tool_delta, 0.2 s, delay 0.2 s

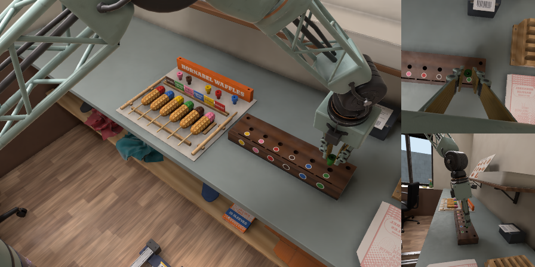R 344 729 560, 17 96 21, 74 2 -67, 23. Camera 1622, -5 74 67, 100 7 0

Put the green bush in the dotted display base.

R495508515499501501477
